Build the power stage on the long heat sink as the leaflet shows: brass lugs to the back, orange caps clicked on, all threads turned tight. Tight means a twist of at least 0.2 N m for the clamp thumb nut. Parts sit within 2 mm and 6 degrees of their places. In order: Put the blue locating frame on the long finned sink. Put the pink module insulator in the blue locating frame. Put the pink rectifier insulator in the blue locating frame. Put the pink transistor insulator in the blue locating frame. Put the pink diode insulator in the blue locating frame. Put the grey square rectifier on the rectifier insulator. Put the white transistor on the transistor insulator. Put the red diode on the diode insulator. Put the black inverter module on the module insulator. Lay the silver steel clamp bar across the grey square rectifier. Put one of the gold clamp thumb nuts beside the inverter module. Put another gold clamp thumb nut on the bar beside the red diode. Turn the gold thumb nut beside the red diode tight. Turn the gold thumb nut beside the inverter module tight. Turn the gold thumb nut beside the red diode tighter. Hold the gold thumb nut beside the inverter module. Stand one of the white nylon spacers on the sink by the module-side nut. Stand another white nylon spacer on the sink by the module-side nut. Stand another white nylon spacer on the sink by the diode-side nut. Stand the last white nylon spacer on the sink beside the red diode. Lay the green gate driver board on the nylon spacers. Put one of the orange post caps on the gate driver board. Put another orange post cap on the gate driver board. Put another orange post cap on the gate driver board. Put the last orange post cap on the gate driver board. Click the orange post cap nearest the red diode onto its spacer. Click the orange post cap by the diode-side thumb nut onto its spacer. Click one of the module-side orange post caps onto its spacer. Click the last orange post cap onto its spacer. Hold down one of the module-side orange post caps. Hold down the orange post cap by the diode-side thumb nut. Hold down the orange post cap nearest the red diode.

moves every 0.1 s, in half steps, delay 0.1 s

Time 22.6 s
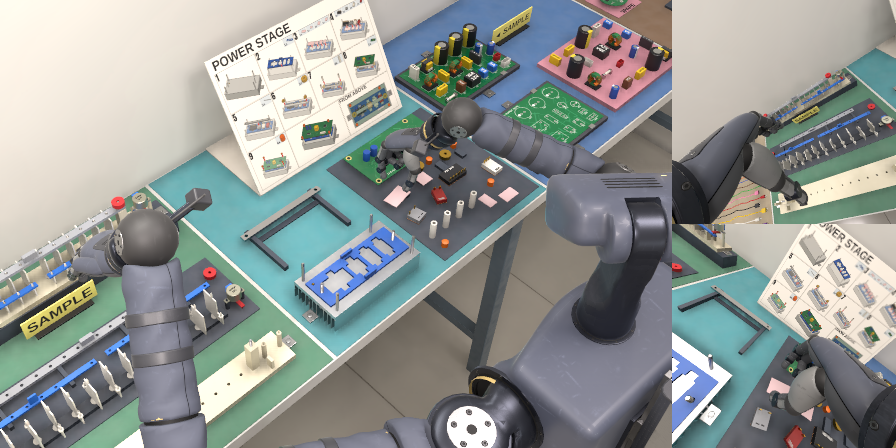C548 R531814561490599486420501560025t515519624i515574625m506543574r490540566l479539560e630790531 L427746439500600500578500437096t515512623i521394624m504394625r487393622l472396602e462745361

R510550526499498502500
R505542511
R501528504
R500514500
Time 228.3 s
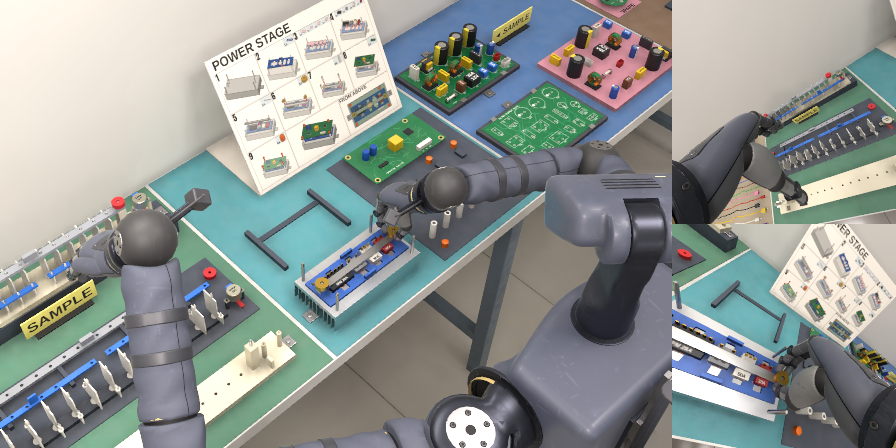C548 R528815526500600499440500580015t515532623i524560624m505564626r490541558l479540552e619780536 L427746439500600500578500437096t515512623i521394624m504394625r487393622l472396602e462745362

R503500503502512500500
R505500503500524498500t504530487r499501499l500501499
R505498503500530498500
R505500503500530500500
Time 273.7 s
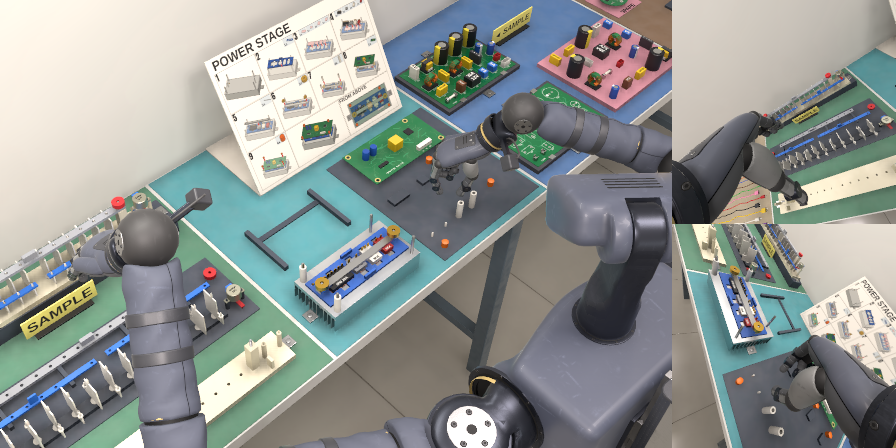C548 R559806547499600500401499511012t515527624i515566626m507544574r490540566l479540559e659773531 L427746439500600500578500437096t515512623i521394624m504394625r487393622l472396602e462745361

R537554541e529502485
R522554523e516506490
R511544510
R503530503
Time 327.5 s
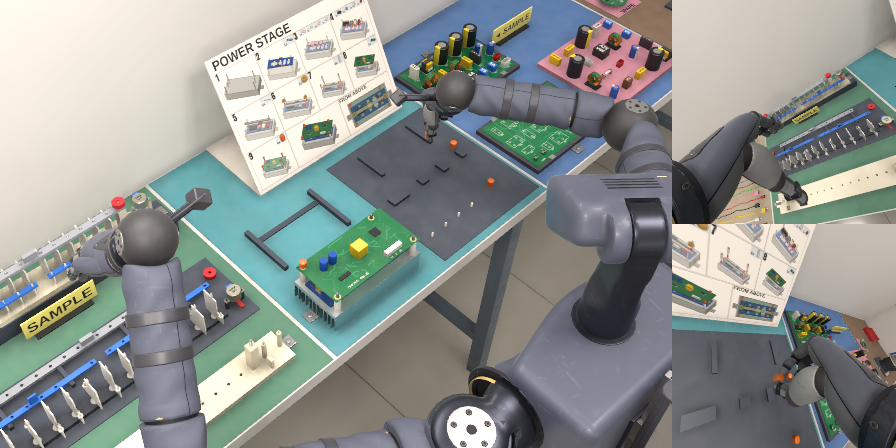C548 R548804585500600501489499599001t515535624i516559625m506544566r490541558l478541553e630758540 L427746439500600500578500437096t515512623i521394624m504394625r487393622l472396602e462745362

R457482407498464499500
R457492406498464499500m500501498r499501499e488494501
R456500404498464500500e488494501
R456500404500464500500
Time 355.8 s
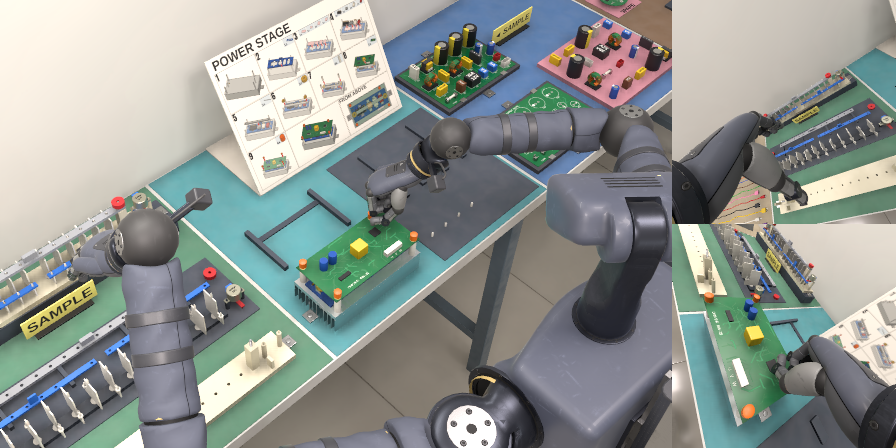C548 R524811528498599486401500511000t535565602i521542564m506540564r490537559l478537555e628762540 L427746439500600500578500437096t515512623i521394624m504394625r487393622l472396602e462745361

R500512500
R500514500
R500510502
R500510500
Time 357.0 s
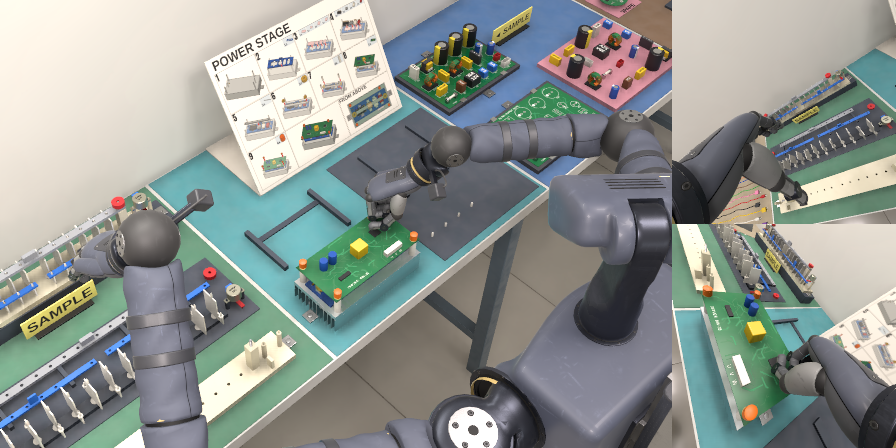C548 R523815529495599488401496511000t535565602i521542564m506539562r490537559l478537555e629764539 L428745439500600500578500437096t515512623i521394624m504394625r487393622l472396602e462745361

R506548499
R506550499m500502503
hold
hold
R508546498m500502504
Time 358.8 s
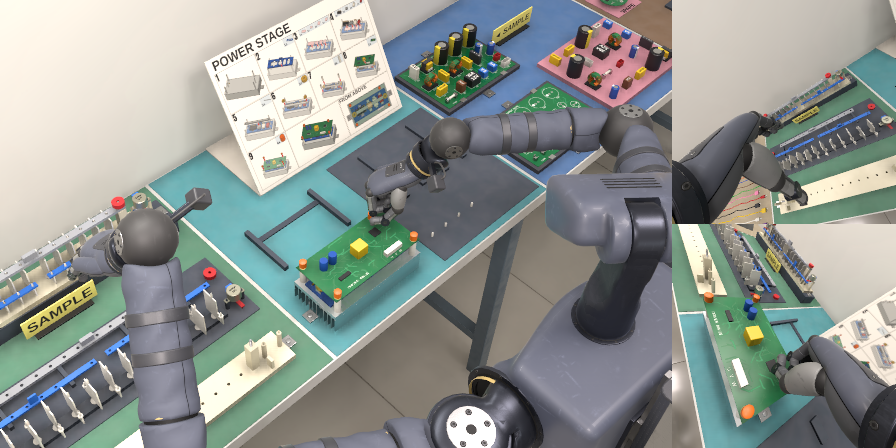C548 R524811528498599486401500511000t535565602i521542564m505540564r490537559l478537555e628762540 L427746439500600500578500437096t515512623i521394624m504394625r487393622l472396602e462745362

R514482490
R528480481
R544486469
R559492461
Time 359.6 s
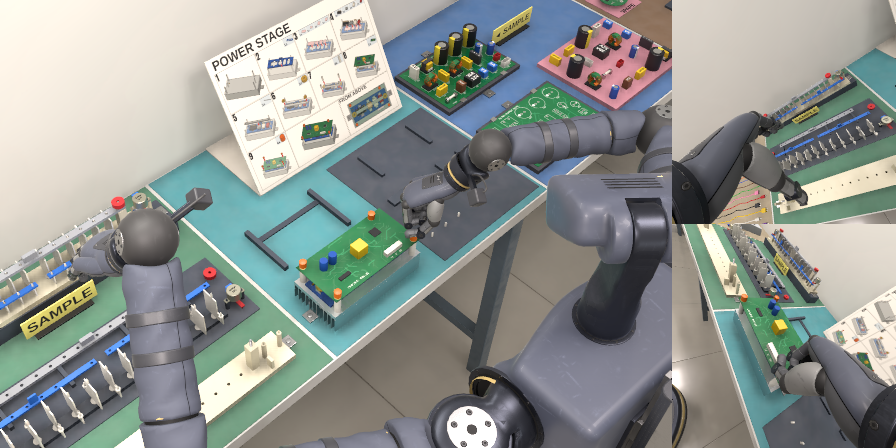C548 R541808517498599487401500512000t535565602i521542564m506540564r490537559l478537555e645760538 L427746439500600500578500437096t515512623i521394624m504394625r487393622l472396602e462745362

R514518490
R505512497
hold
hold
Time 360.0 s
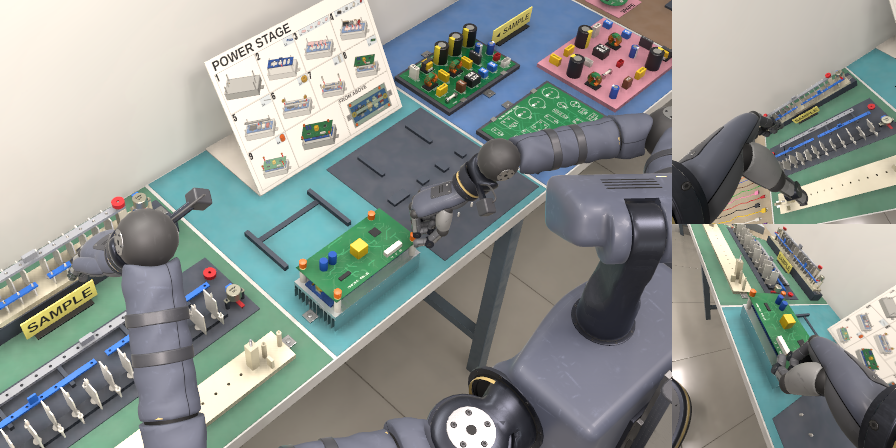C548 R543811515498599486401500511000t535565602i521542564m506540564r490537559l478537555e647760537 L427746439500600500578500437096t515512623i521394624m504394625r487393622l472396602e462745362

R500508500500498498500
R498514500
R498514500
R500512500
R500512500
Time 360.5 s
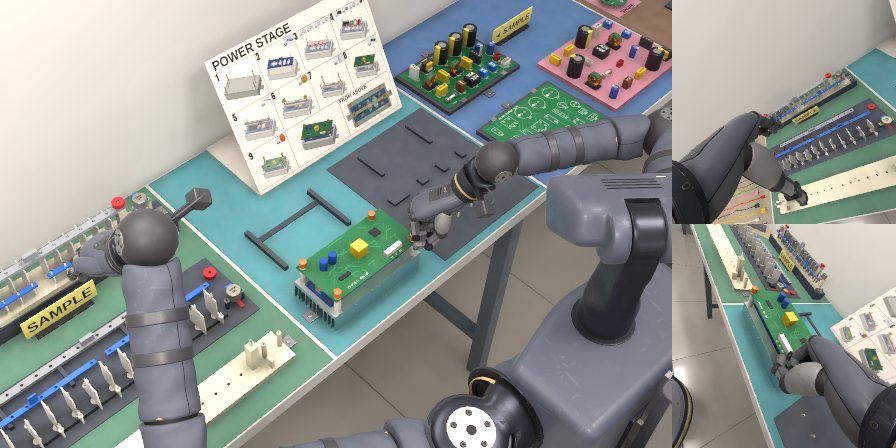C548 R543813515499599486401501511000t535565602i521542564m506540564r490537559l478537555e646761538 L427746439500600500578500437096t515512623i521394624m504394625r487393622l472396602e462745362

R500512500
R502516500
R502522500
R502526500m500501501
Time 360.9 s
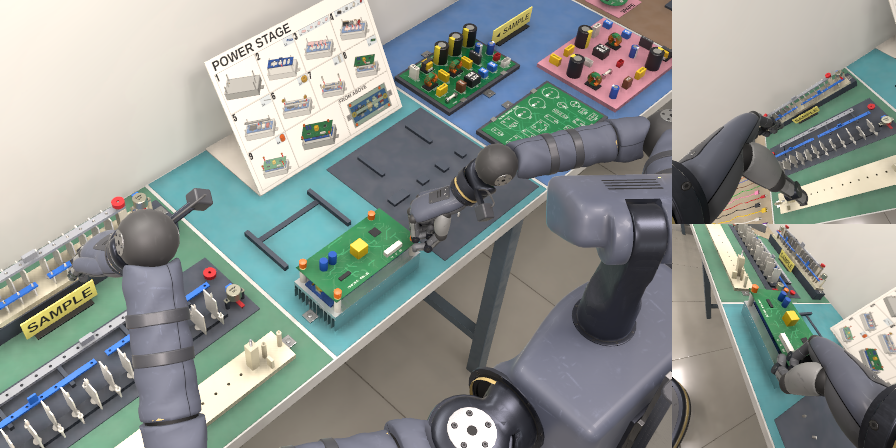C548 R543814515498599487401499510000t535565602i521542564m505540563r490537559l478537555e646762537 L427746439500600500578500437096t515512623i521394624m504394625r487393622l472396602e462745362

R502530501
R504536501
R506540501
R506546501
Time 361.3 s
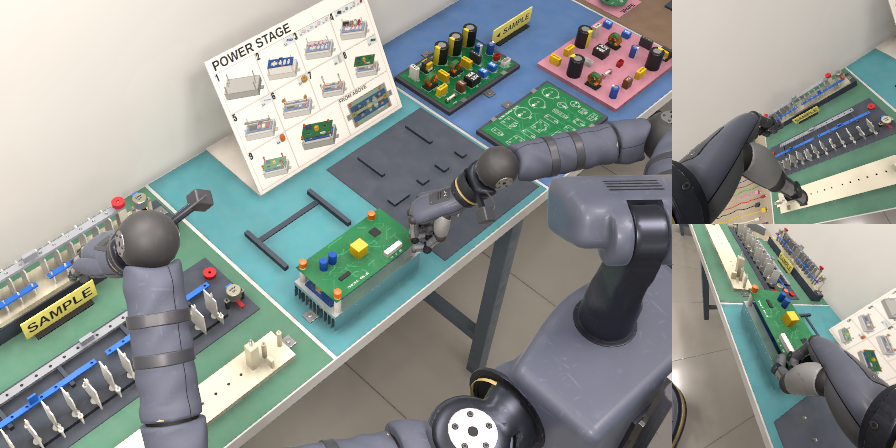C548 R542815515496599488401497510000t535565602i521542564m505539562r490537559l478537555e647763537 L428745439500600500578500437096t515512623i521394624m504394625r487393622l472396602e462745362

R506550501m500502503
R508552500
hold
Rm500502504
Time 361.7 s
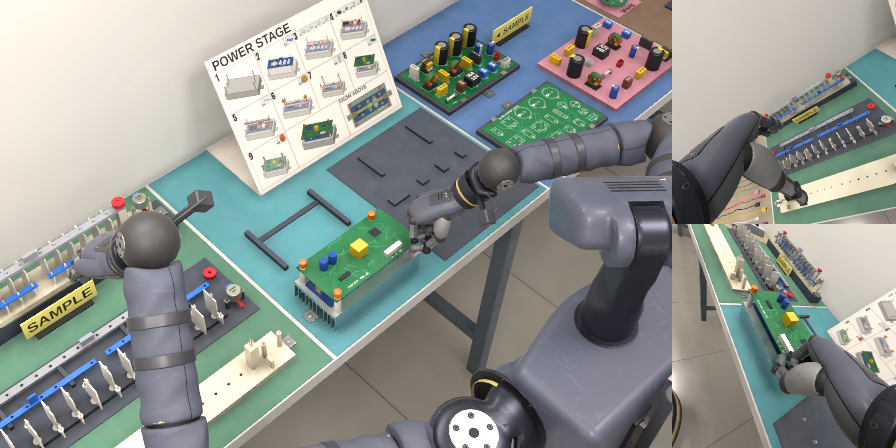C548 R542815515494599489401495510000t535565602i521542564m505539561r490537559l478537555e647763537 L428745438500600500578500437096t515512623i521394624m504394625r487393622l472396602e462745361

R508548500m500502505
R508536500
R508522500m500503505
R506508499m500503506
R502494500m500503505
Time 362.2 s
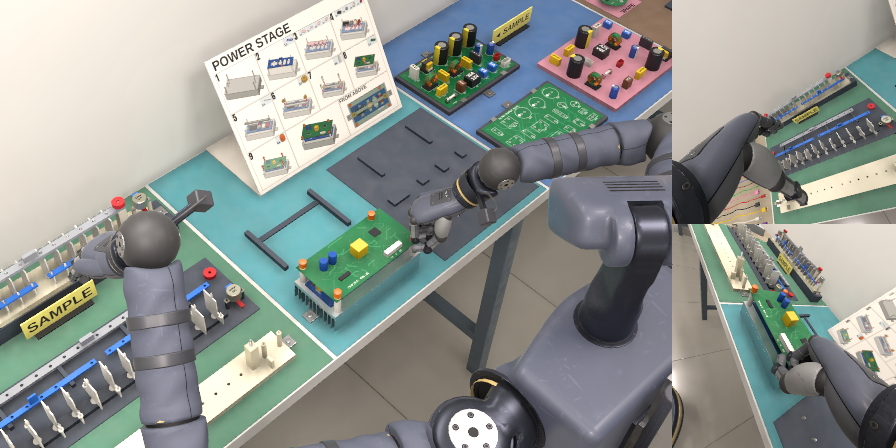C548 R543814515496599488401497511000t535565602i521542564m505540564r490537559l478537555e647763537 L428746439500600500578500437096t515512623i521394624m504394625r487393622l472396602e462745362

R500486500
R498480499m500502503
R500484498m500499498
Rm500498497
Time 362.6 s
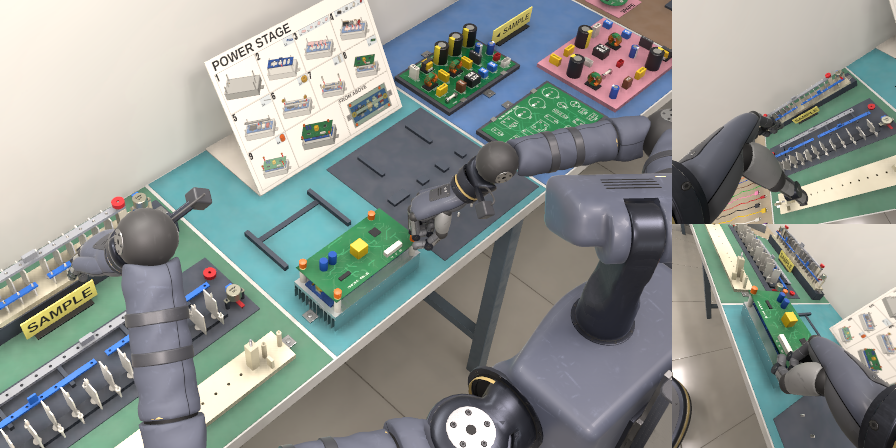C548 R543811515499599486401500511000t535565602i521542564m505543569r490537559l478537555e646761538 L427746439500600500578500437096t515512623i521394624m504394625r487393622l472396602e462745362

Rm500498496
Rm500498497
hold
hold
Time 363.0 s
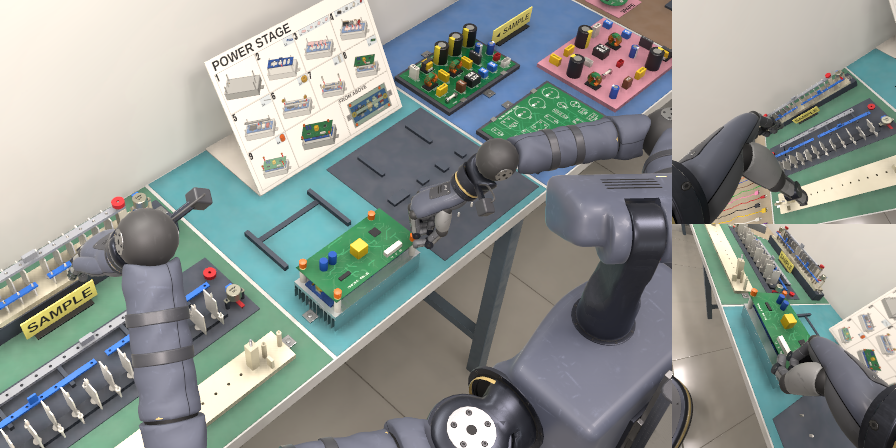C548 R543811515499599486401501511000t535565602i521542564m505540564r490537559l478537555e646761538 L427746439500600500578500437096t515512623i521394624m504394625r487393622l472396602e462745362

hold
hold
R500502500
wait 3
R495490495
R487480487
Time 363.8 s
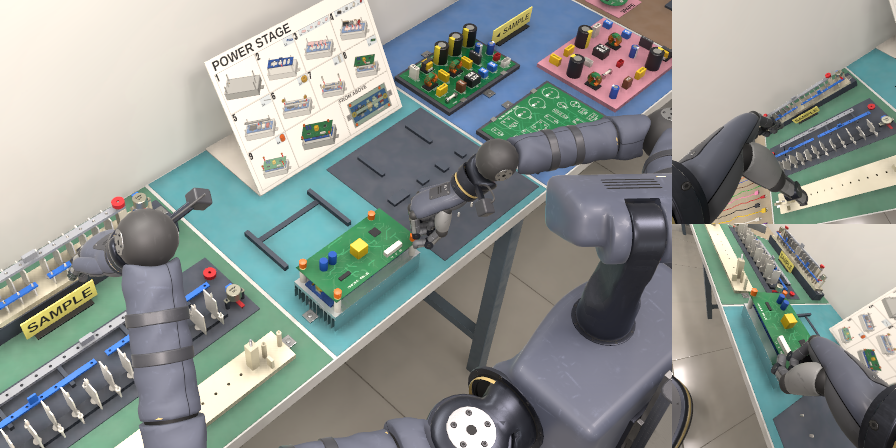C548 R543811515499599486401501511000t535565602i521542564m505540564r490537559l478537555e646761538 L427746439500600500578500437096t515512623i521394624m504394625r487393622l472396602e462745362

R471480472e463490509
R457488457e445496511
R441494442e420500511
R428498431e401506507
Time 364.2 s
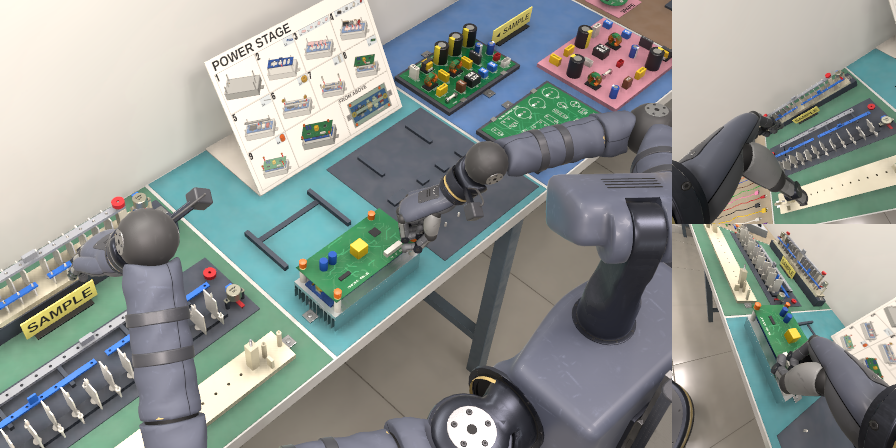C548 R534808506499599486401501511000t535565602i521542564m505540564r490537559l478537555e634760540 L427746439500600500578500437096t515512623i521394624m504394625r487393622l472396602e462745361

R423500428e393510501
R425500428e396510494
R430500431e400508487
R435500435e407502483
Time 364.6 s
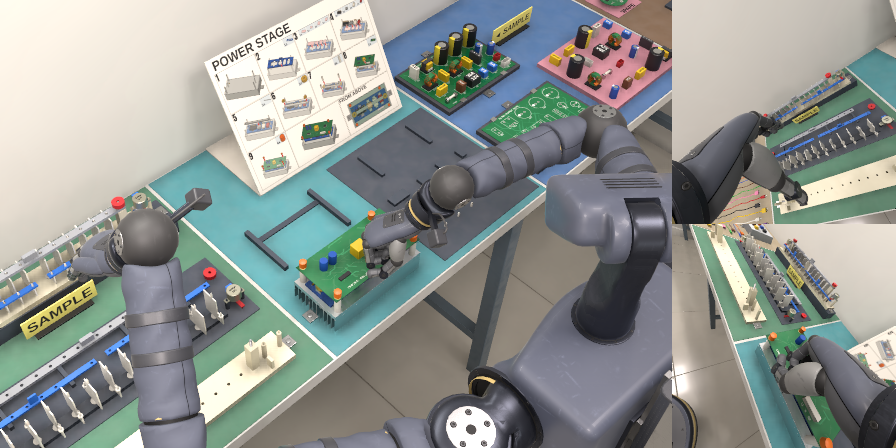C548 R518808491500599486401501510000t535565602i521542564m505540564r490537559l478537555e611762539 L427746439500600500578500437096t515512623i521394624m504394625r487393622l472396602e462745362

R444506446
R457512457
R473516472
R487518487
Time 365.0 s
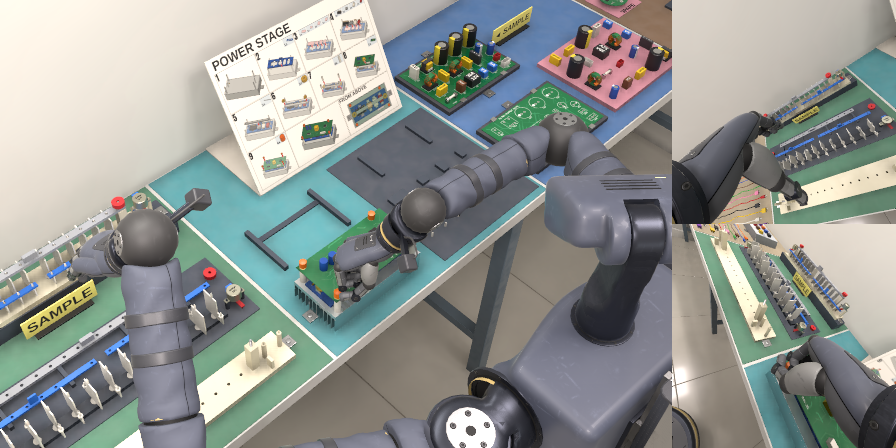C548 R508810482500599486401501511000t535565602i521542564m505540564r490537559l478537555e598763535 L427746439500600500578500437096t515512623i521394624m504394625r487393622l472396602e462745362

R497512495
hold
hold
hold
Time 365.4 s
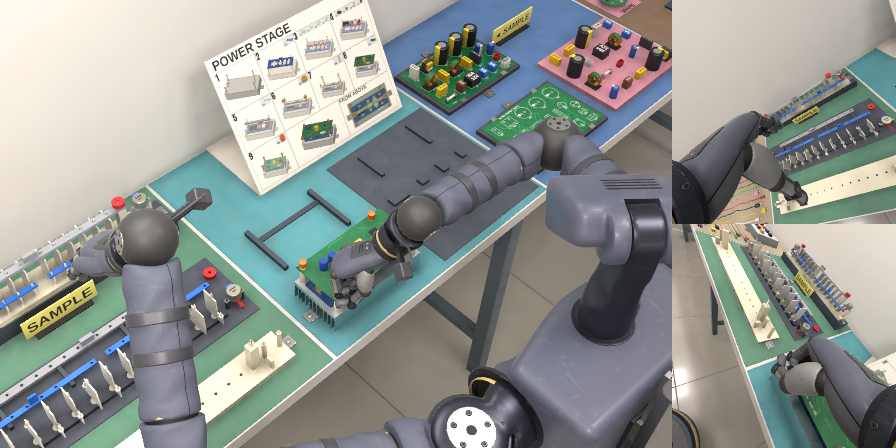C548 R508811481499599486401501511000t535565602i521542564m505540564r490537559l478537555e597765534 L427746439500600500578500437096t515512623i521394624m504394625r487393622l472396602e462745362

R499504502500500502500
R499508504
R501510504
R500510502
R500512500
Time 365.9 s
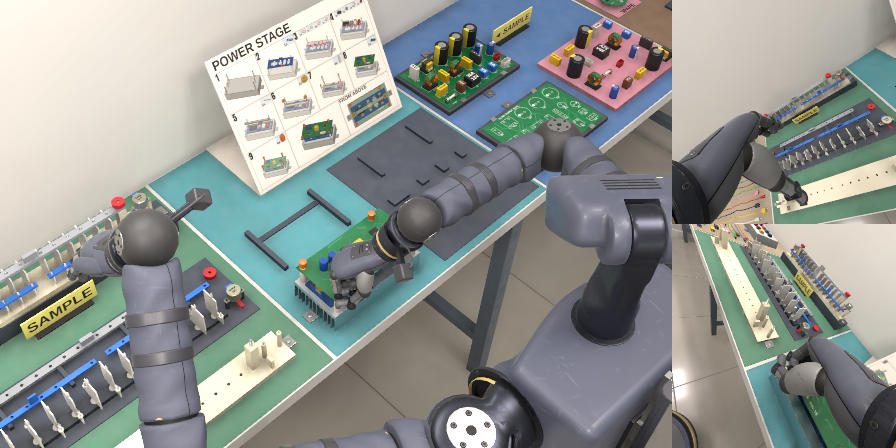C548 R508813482498599486401500511000t535565602i521542564m505540564r490537559l478537555e598766534 L427746439500600500578500437096t515512623i521394624m504394625r487393622l472396602e462745362

R500514500
R500514500
R502520500m500501501
R502524500498502499500
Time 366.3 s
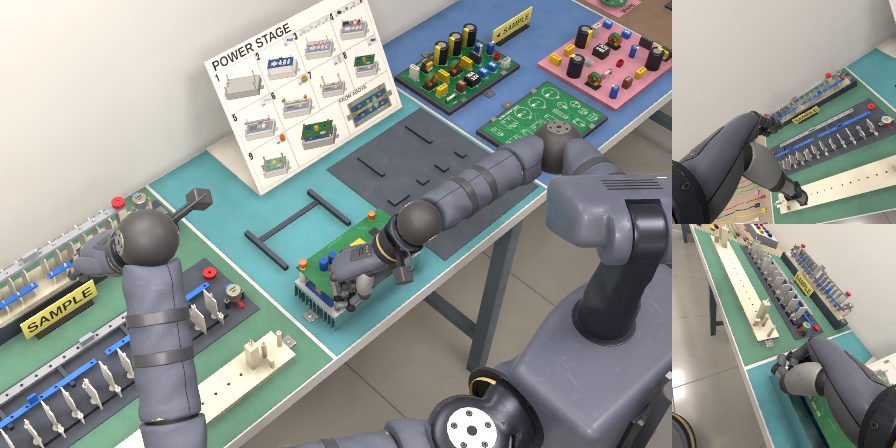C548 R507814482497599487401499511000t535565602i521542564m505539563r490537559l478537555e598767534 L428745439500600500578500437096t515512623i521394624m504394625r487393622l472396602e462745362

R502528500
R502534501m500501502
R504540501
R504544501498500492500
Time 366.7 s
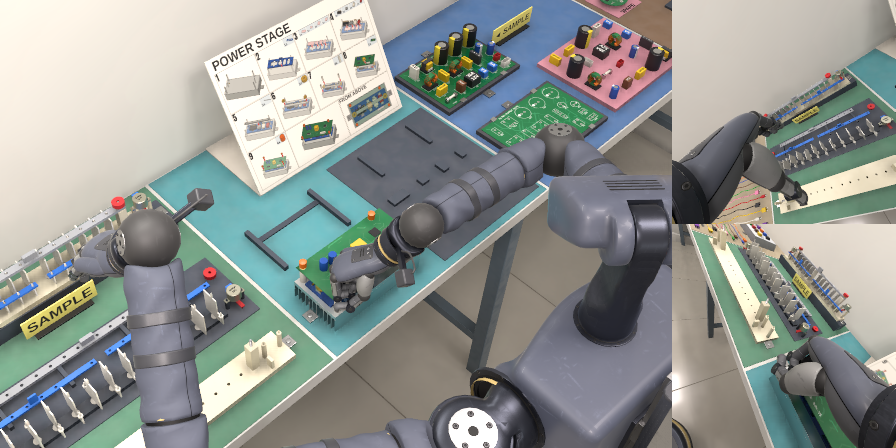C548 R507815481494599487401496511000t535565602i521542564m505540562r490537559l478537555e599768534 L428745439500600500578500437096t515512623i521394624m504394625r487393622l472396602e462745362

R504550501m500502503
hold
hold
Rm501502504
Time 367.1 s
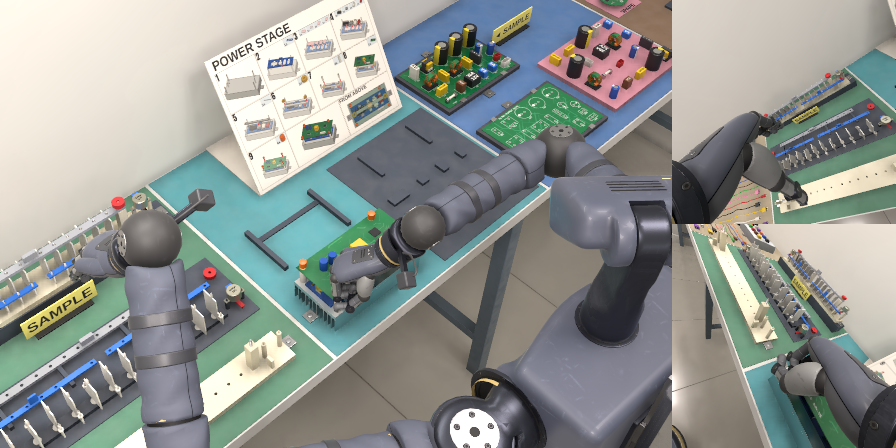C548 R507815482493599488401494511000t535565602i521542564m505539562r490537559l478537555e599769534 L428745439500600500578500437096t515512623i521394624m504394625r487393622l472396602e462745362

R504548501
R504534501m501502505
R504520501m500502505
R504506501m500502505e496486501
R502494501
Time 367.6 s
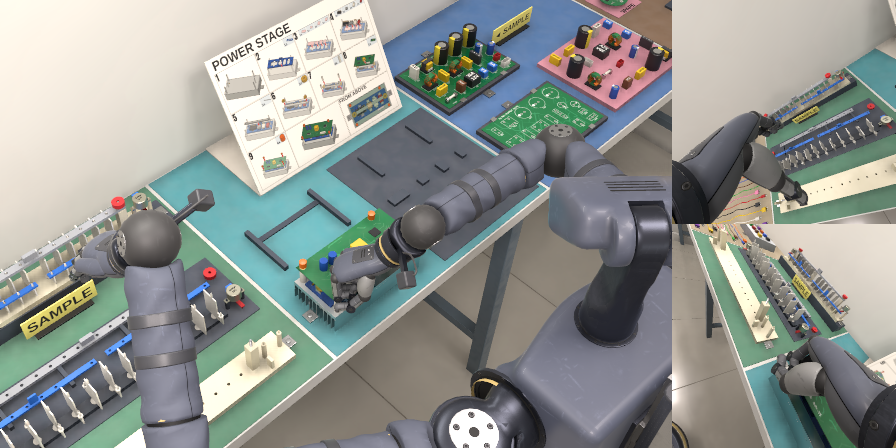C548 R507814481495599488401496511000t535565602i521542564m506540563r490537559l478537555e598768534 L428745439500600500578500437096t515512623i521394624m504394625r487393622l472396602e462746362

R500484500
R500476500m499501502
Rm499499498
R500494500m500499497
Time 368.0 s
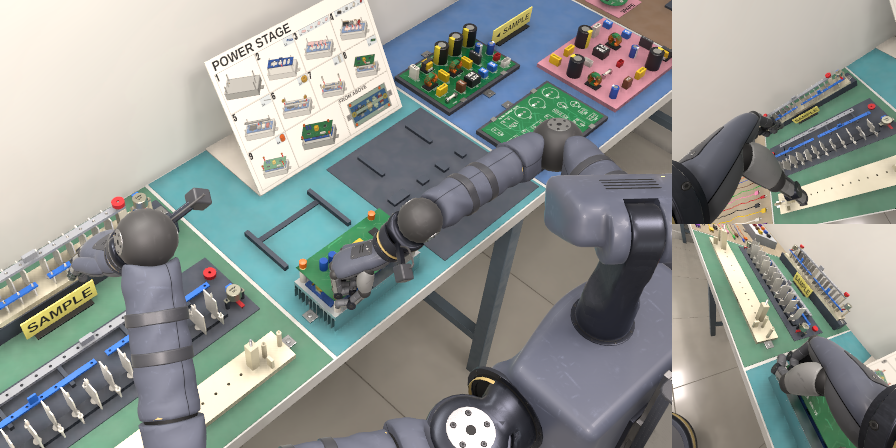C548 R508811482498599486401499511000t535565602i521542564m505542568r490537559l478537555e598764535 L427746439500600500578500437096t515512623i521394624m504394625r487393622l472396602e462745362

hold
R500500500m500499498
R500500500500502500500
R500494500500510500500
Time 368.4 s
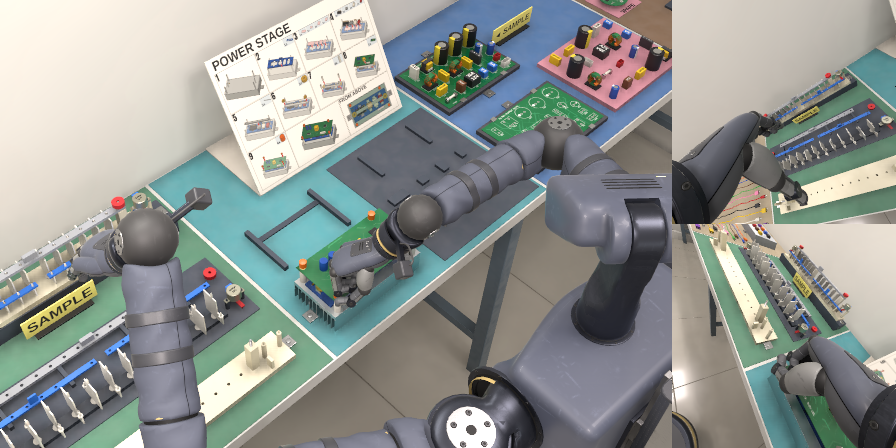C548 R508811482498599486401500511000t535565602i521542564m505540564r490537559l478537555e598764535 L427746439500600500578500437096t515512623i521394624m504394625r487393622l472396602e462745362

R497488503500520500500
R489484507500528500500
R480484511500534500500
R469488518500538500500
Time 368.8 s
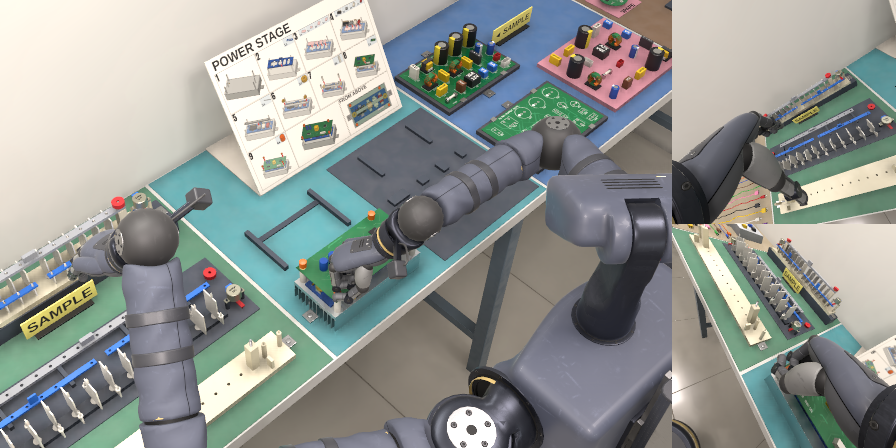C548 R506808483496599486404500527000t535565602i521542564m505540564r490537559l478537555e594764533 L427746439500600500578500437096t515512623i521394624m504394625r487393622l472396602e462745362

R462494523500538500500
R459498524500536500500
R459500526500536500500
R459500526500536500500e460492479
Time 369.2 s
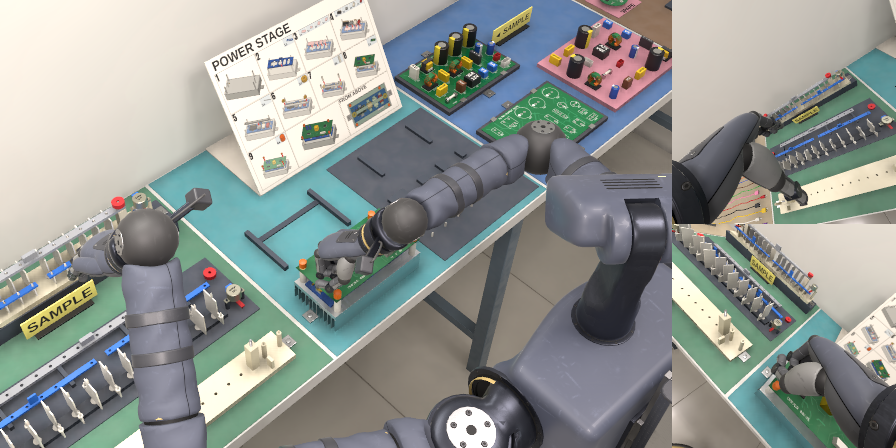C548 R498807487493599487415500552000t535565602i521542564m505540564r490537559l478537555e586764530 L427746439500600500578500437096t515512623i521394624m504394625r487393622l472396602e462745362

R459500524502538500500
R462502522502538501500
R466508521500536502500
R473512517500536500500
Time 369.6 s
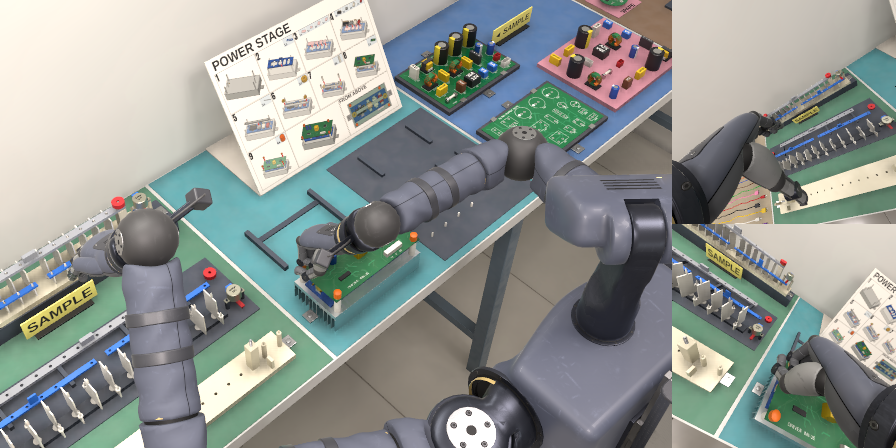C548 R489807493489599490432500573000t535565602i521542564m505540564r490537559l478537555e578763524 L427746439500600500578500437096t515512623i521394624m504394625r487393622l472396602e462745362

R480514513500536500500
R487514507500536500500
R495512503502534500500
R500506500502522500500
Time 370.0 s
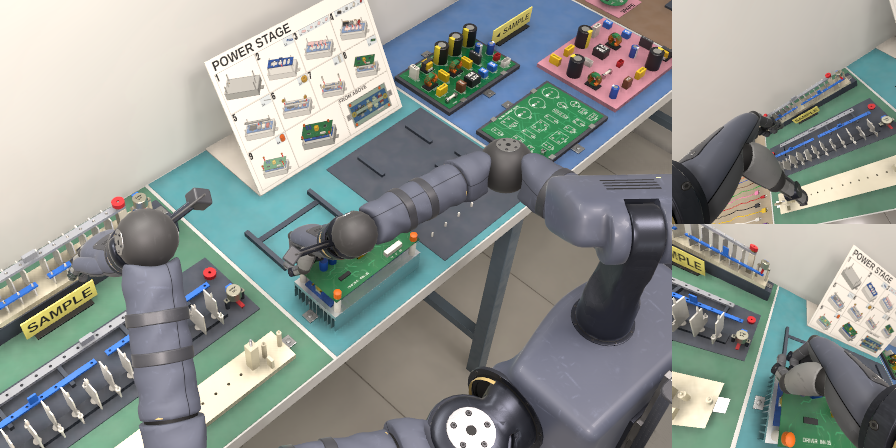C548 R485810495487599493454500589000t535565602i521542564m505540564r490537559l478537555e571765519 L427746439500600500578500437096t515512623i521394624m504394625r487393622l472396602e462745362

hold
R502500500500502500500
hold
hold
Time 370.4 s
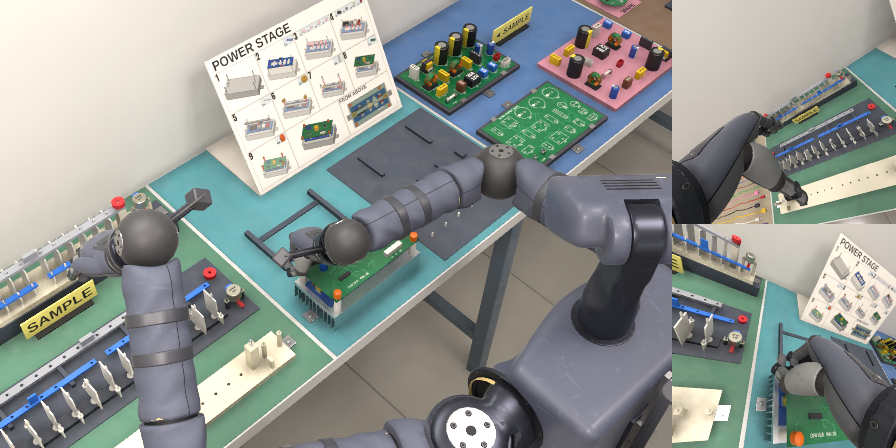C548 R485811495487599495460500592000t535565602i521542564m505540564r490537559l478537555e571766518 L427746439500600500578500437096t515512623i521394624m504394625r487393622l472396602e462745362

R498508500
R498514500
R500516500e500498500
R500512500e500498500
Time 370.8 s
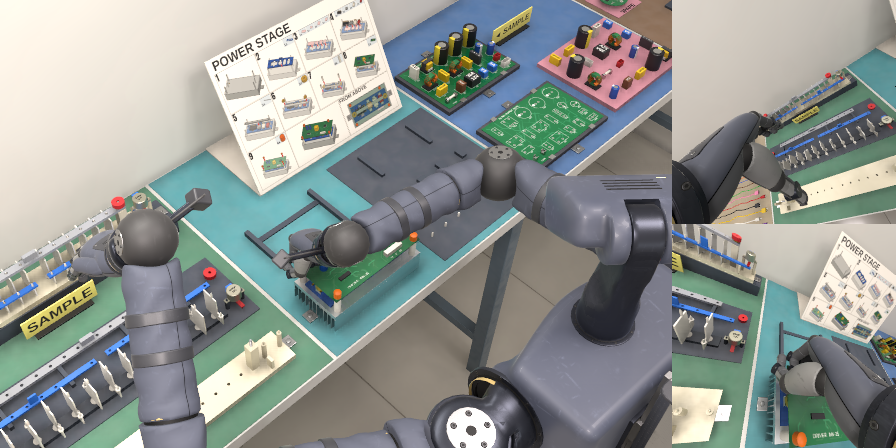C548 R485813495487599494460500592000t535565602i521542564m505540564r490537559l478537555e570766518 L427746439500600500578500437096t515512623i521394624m504394625r487393622l472396602e462745362

R500510500
R501512498
R502516500500498498500
R500520500
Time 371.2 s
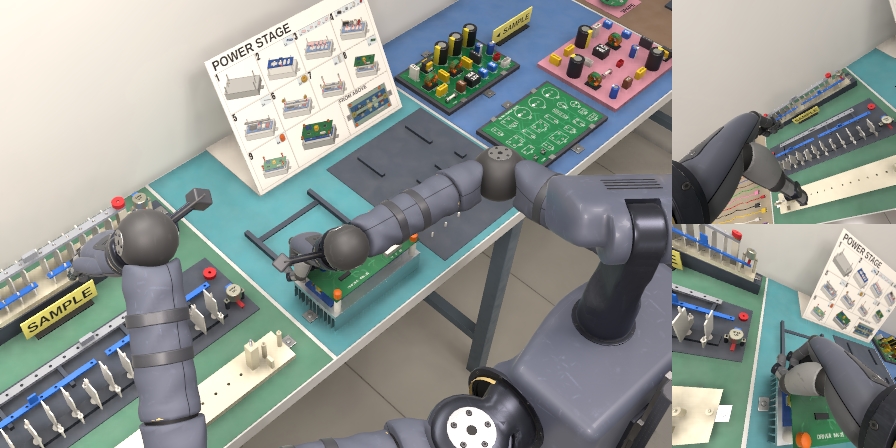C548 R485814495487599495460499592000t535565602i521542564m505540564r490537559l478537555e570767517 L427746439500600500578500437096t515512623i521394624m504394625r487393622l472396602e462745362

R500526500498500499500
R502530500m501501501
R502536500
R502542500
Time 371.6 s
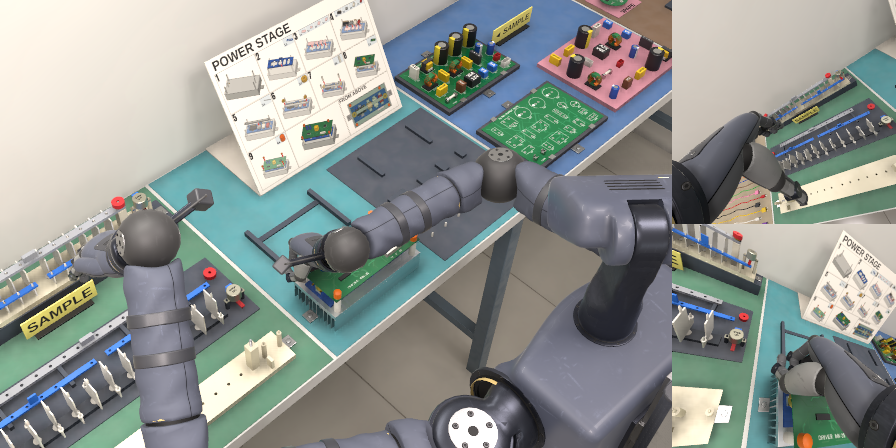C548 R485814495486599496460498592000t535565602i521542564m505540563r490537559l478537555e570767517 L428745439500600500578500437096t515512623i521394624m504394625r487393622l472396602e462745362

R502548500m500502502
R504552499
hold
Rm500502503
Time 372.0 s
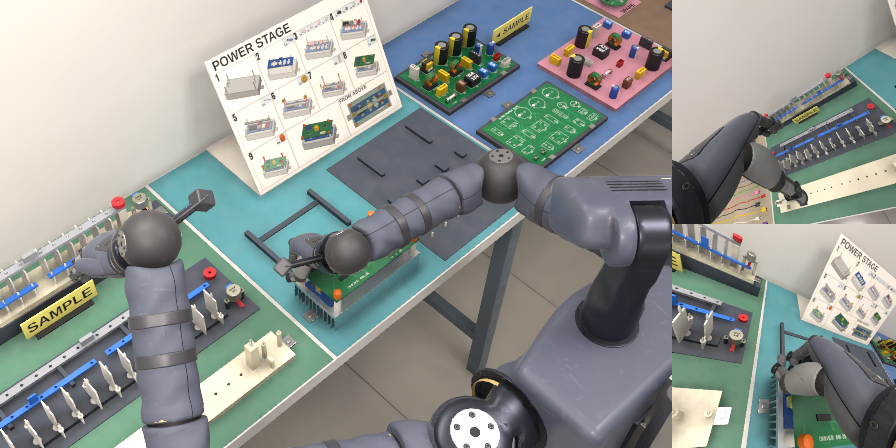C548 R485815495485599498460496591000t535565602i521542564m505540563r490537559l478537555e570767517 L428745439500600500578501437096t515512623i521394624m504394625r487393622l472396602e462745362

R502552500
R502550500
R502538500m500502504
R502524500
R502508500
